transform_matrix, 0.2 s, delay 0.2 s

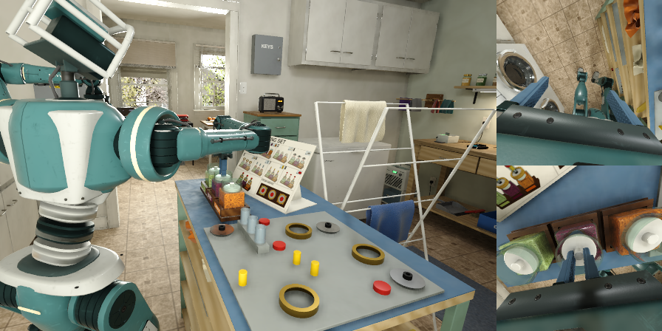R 538 -217 134, 0 0 -100, -82 -58 0, 16. L 352 221 288, 0 0 -100, 0 -100 0, 110. Base. Camera -549 -591 469, 94 23 -25, 25 -97 3
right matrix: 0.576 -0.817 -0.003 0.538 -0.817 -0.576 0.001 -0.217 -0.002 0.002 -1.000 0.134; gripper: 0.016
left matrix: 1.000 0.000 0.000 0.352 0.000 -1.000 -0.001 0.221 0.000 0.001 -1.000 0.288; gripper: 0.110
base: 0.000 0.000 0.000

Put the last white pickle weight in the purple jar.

right matrix: 0.576 -0.817 -0.002 0.538 -0.817 -0.576 0.001 -0.217 -0.002 0.001 -1.000 0.128; gripper: 0.000
